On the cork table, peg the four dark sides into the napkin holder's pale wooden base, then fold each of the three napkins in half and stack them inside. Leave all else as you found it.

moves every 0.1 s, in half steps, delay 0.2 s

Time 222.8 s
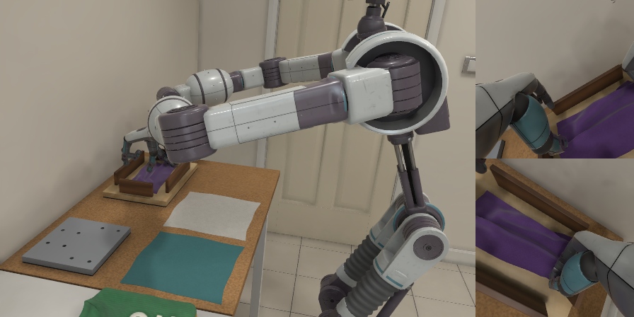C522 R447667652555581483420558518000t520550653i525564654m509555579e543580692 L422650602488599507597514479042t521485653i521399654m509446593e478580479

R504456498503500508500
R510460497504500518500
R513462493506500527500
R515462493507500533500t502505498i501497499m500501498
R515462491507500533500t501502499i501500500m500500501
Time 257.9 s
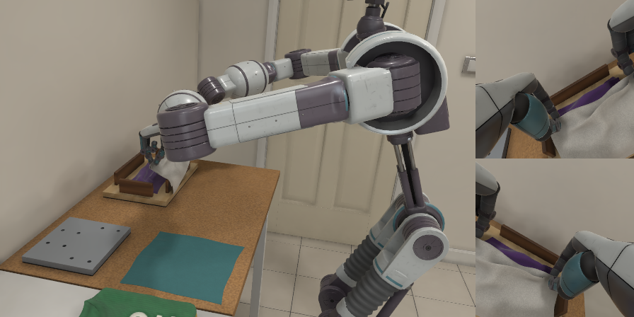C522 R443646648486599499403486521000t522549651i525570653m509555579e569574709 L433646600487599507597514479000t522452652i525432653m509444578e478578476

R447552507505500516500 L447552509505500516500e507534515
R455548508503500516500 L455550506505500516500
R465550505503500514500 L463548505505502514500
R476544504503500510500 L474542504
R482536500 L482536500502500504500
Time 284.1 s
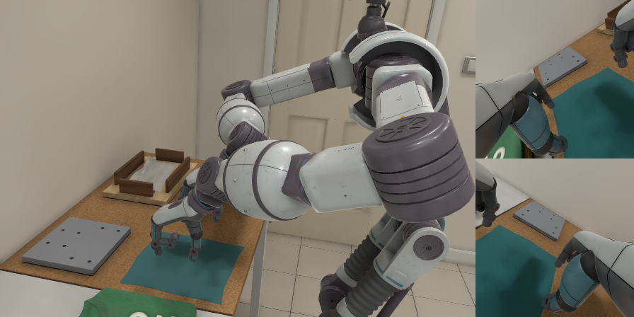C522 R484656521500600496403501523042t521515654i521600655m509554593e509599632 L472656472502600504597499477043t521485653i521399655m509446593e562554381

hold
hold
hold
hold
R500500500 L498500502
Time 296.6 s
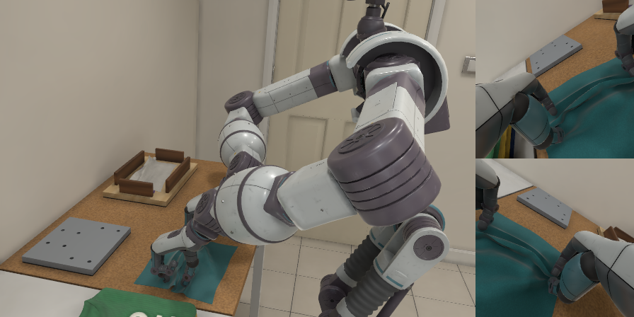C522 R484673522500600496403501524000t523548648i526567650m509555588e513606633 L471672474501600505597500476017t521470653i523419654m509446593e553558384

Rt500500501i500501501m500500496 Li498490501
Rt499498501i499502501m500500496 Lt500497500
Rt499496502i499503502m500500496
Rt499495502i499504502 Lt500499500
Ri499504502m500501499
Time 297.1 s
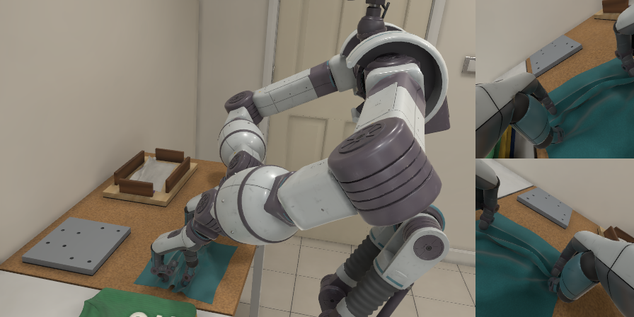C522 R484673522500600496403501524000t522547650i525569652m509555582e513606633 L471672474501600505597500476016t521468653i523417654m509446593e553558384

Rt499496502i499504502m500500502 Li498491502
Ri499505502m500500504
Rt500497501m500500503 Lt500497500i500500501
Rt500495501i499506501m500501504 Lt500499500i500501500
Rt500493501i499508501m500501505 Lt501487497i502514496m500500498
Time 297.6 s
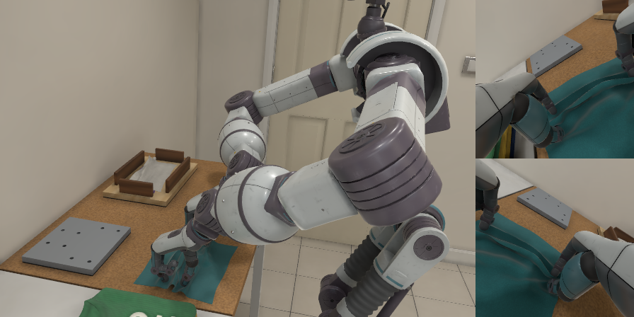C522 R484673522500600496403501524000t522544652i524571654m509555583e513606633 L471672474501600505597500476015t521467653i523417655m509446593e553558384

Rm500499509 Lt502476493i504524492m500501496
Rt500493501i499508502m500498506 Lt503474491i505527490
Rt500493501i499508502m500499504 L500500500t502484495i503515495m500500496
Rt500493501i499508502 Lt501491497i501508498m500500496
Ri499509502 Lt500495499i500505499m500500496
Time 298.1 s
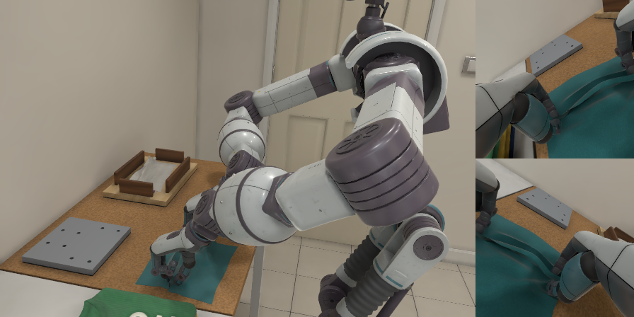C522 R484673522500600496403501524005t522539653i524575654m509554592e513606633 L471672474502600504597499476000t523452650i526432651m509446589e553558384

Rt499496501i498509502 Lt500497500i500502500m500500496
Ri498509502 Lt500500501i500500501m500500496
Ri498510502 Lt499502501i499498501m500500496
Li499498501m500499497
Ri498510501 Lt499503501i499497501m500499499
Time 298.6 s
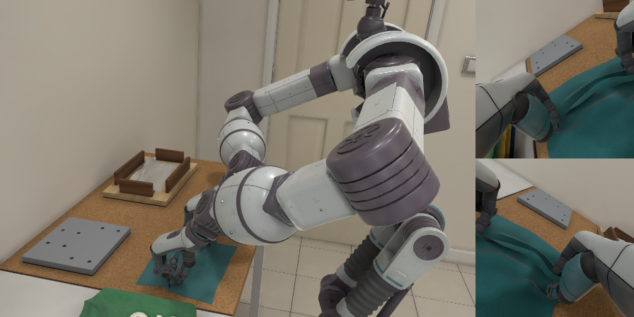C522 R484672522500600496403501524010t521535654i524577654m509554593e513606633 L471672474502600504597499476000t522453651i525432653m509446582e553558384

Rt500499500i498510502 Lm500499502
Lt500503501i499496501m500500504
Rt501500500 Lm500500505
Rt500501500 L498504498m500500504
Rt500502500 Lm500500504
Lt500502500i500497501
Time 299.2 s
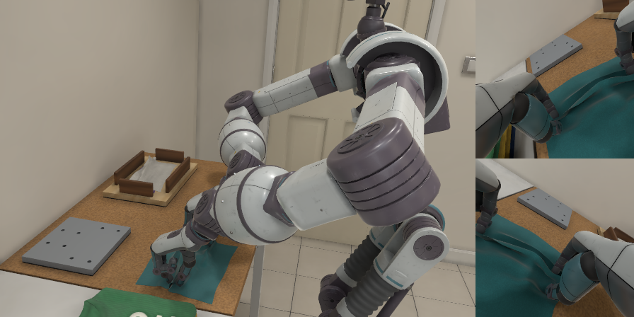C522 R484672522500600496403501523012t521534654i523579655m509554593e513606633 L471672474502600504597500476000t522456652i524429653m509445585e553558384

Lm500500503
Rt500503500i500502501 Lt500501500i500498501
Rt500506500i500495500 Lt500497500i500502500m499500500
Rt500506500i501494500 Lt500494499i500504499m500500496
Rt500506500i501493500 L500504500
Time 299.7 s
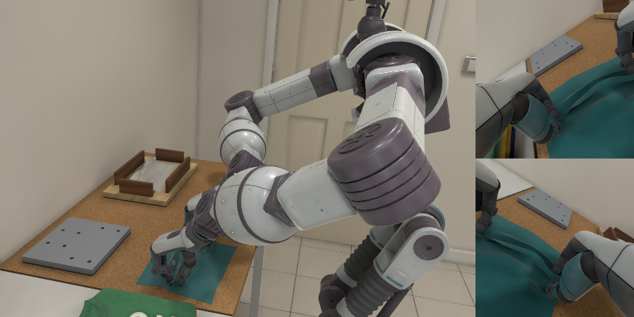C522 R484672522499600496403500524007t521538654i523578655m509554593e513605633 L471672474501600504597500476000t522457652i525430654m509445590e553558384

Rt500506500i501493500 Lt500496499i500503499m500500496
Rt500506500i501493500 Lm500500496
Rt500506499i501491499 Lm500500496
Rt500506499i502490498 Lt500498499m500500496
Rt500505500i502489498 Li500503499m500500496
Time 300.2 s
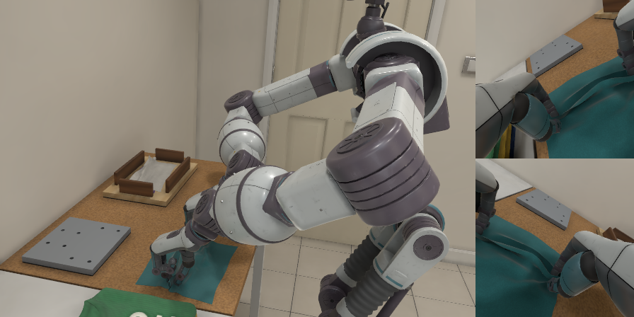C522 R483672522499600496403500524000t522547654i524572657m509554593e513605633 L470672474501600504597500476000t522452652i525431653m509445583e553558384

Rt500504500 Lm500499497
Rt500504500
Rt500504499
Rt500507498i501488497m500500498
Rt501510496i502485495m500499496
hold
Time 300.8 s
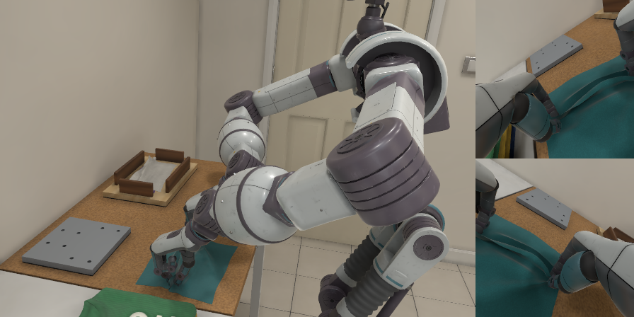C522 R483672522499600496403500524000t522551654i525570656m509554592e513605633 L470672474501600504597500476000t522452651i525431653m509444579e553558384

Rt501510497m500500496
Rm500500496
Rm500500496
Rm500500496
Rm500500496
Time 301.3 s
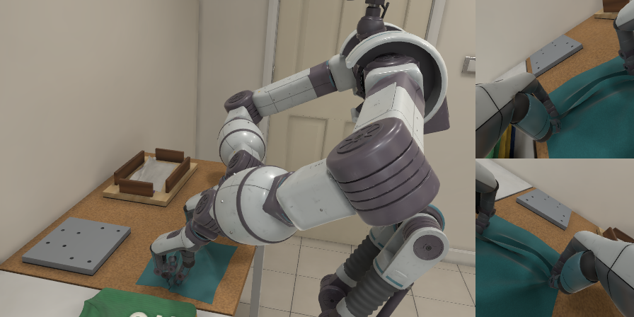C522 R483672522499600496403500524000t521552653i524570656m509554586e513605633 L470672474501600504597500476000t522452651i525431653m509444579e553558384

Rm500500496
Rm500500497
Rm500501498
Rm500501498
Rm500502498
hold
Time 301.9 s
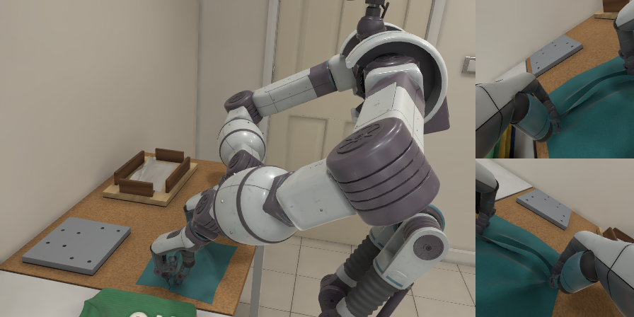C522 R483672522499600496403500524000t521552653i524571656m509555579e513605633 L470672474501600504597500476000t522452651i525431653m509444579e553558384

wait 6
R504492498 L502486500
R504474498e492486499 L502470500
R500458498e490478501 L500456500
R498452500e490478501 L500452502
R498452500e490478499 L500452502
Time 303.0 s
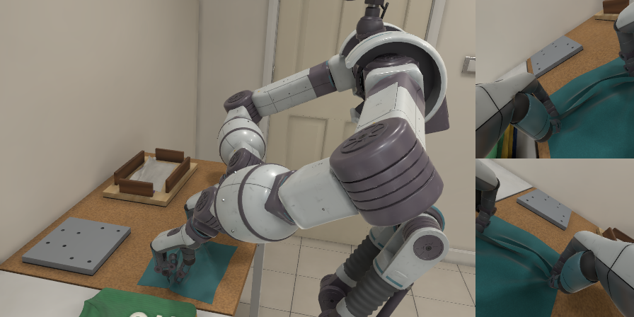C522 R484669522500600496403501524000t521551654i524570656m509556578e512603633 L471668474502600504597499476000t522452651i525432653m509444579e556556383

R498454500e488478499 L500454502
R498458498e490480497 L500456502
R500462498e492484497 L502464500
R500476498 L500476500
hold
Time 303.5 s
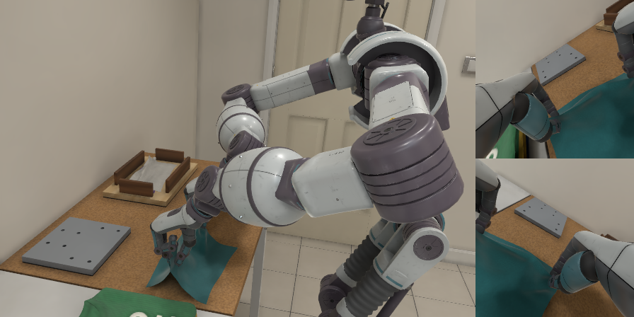C522 R483656522500600496403501524000t521551654i524570656m509556578e509598633 L471656474502600504597499476000t522452651i525432653m509444579e561554381

hold
hold
R500500500
hold
hold
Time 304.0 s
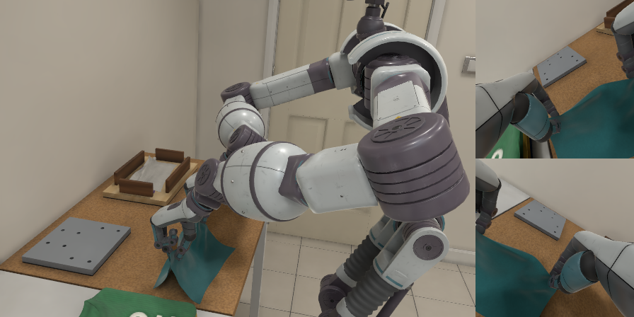C522 R483654522500600496403501524000t521551654i524570656m509556578e509597633 L471654474502600504597499476000t522452651i525432653m509444579e561554381

R502500498 L502500500
hold
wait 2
R497480514 L497480512
R493458528 L496458526
R490438541e497462538 L492438541500500502500
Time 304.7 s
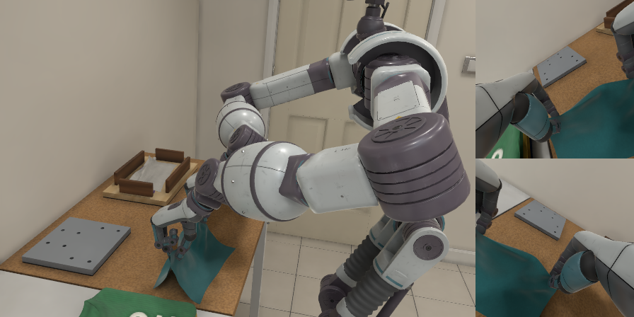C522 R484654522500600496403501524000t521551654i524570656m509556578e509597633 L471653474502600504597499476000t522452651i525432653m509444579e561554381

R490432547e498456544 L492432547
R485428553e503454551 L489428555
R483434559e509458557 L485434559
R482444569e516460566 L482444569
R477452578e523462574 L479452576
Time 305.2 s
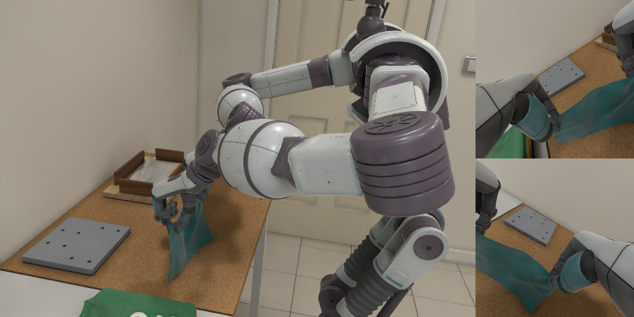C522 R481637533500600495403501524000t521551654i524570656m509556578e510586646 L469636486500600504597501476000t522452651i525432653m509444579e554553383

R472462590e535464583 L476462588
R469472598500500500500e544470590 L471472598
R469478604e552472593 L469478604500498500500
R469480604e558474590 L469482604
R467480601500498500500e561472586 L471480602
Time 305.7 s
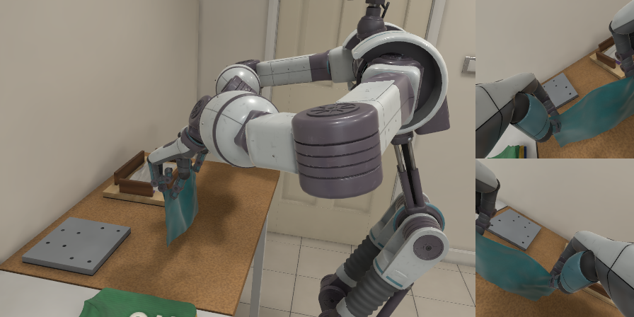C522 R474627556500600496403501524000t521551654i524570656m509556578e519578668 L462626508501600504597500476000t522452651i525432653m509444579e529552395

R469482602e563474580 L471480602e400488581
R469484602e565476576 L471482602e406490586
R467480603e568474570 L469480602e414490589
R467480603e568476564 L471482602500498500500e419492591
R469482604e567480558 L471484602e425494596
